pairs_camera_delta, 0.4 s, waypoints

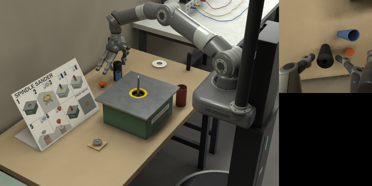R -126 -163 2572, 1 83 55, -70 40 -59, 64, tips 0 -45 176, 30 125 157, 0 42 178, -30 122 159. Base. Camera 2119, 0 -83 -56

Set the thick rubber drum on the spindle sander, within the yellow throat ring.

position x=+0 y=+2 z=+1 rotation rx=+0.0 ry=-0.1 rz=+0.1 grip=-9 thumb thumb_x=+0 thumb_y=+5 thumb_z=+0 index index_x=+0 index_y=+0 index_z=-1 middle middle_x=+0 middle_y=-5 middle_z=+0 ring ring_x=+0 ring_y=+2 ring_z=-2 | base forward=+0 left=+0 turn_left=+0.0
